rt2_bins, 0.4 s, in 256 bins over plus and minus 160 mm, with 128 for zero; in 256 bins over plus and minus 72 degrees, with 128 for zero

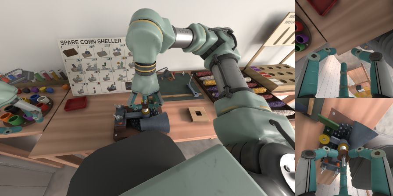R 325 -111 126, -6 4 -100, -95 31 7, 29, tips 0 -24 132, 19 10 132, -19 10 132. L 395 267 148, 1 0 -100, -27 -96 -1, 45, tips 0 30 146, 27 -15 147, -26 -16 146. Base. Head -22 47. Camera 99 -29 430, 63 -26 -73, -37 -93 0

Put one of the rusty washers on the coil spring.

0 128 128 127 128 128 128 230 128 128 128 128 128 128 128 128 128 128 128 128 128 128 128 174 128 128 128 128 128 128 128 128 128 128 128 128 128 128
